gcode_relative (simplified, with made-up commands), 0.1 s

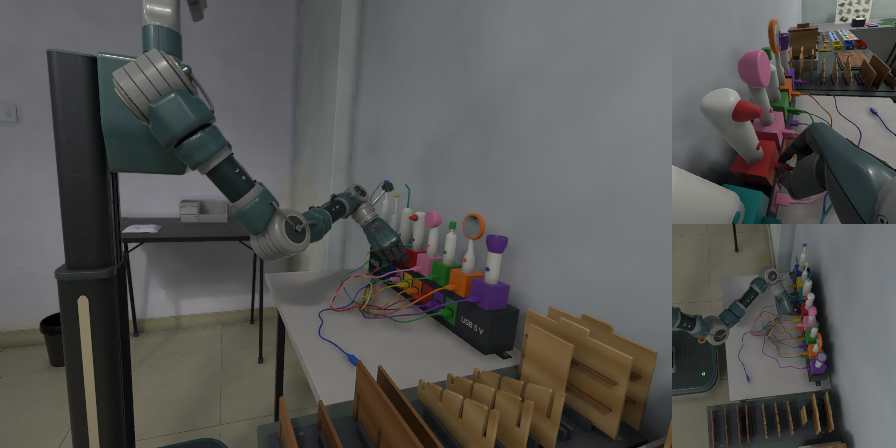R 647 -70 117, 64 3 -77, -11 -99 -13, 0, tips 12 41 122, 15 60 126, 7 45 63, -11 43 56, -22 41 51. Base. Camera 154 -820 355, 35 92 -17, 94 -34 6

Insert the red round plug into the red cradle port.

G91 G1 X-3.2 Y-2.1 Z0.2
M100 (thumb) -2.1 -5.6 3.3
M100 (index) -1.5 7.1 4.4
